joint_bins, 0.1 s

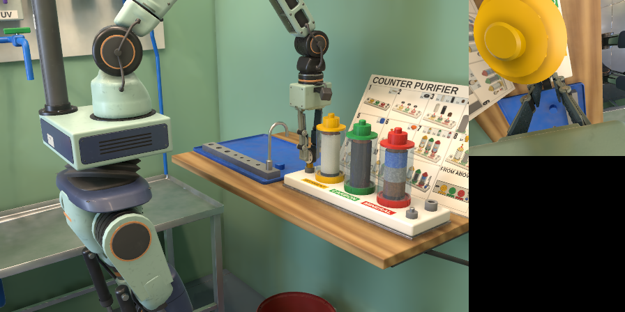R joints 19 39 4 108 -5 34 78, 484 -131 92, -1 0 -100, -100 -1 1, 27. Torso joints 429. Base. Camera -385 -1095 479, 52 80 -29, 83 -56 -3

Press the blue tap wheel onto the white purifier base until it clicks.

128 126 128 128 128 130 128 50 128 128 128 128
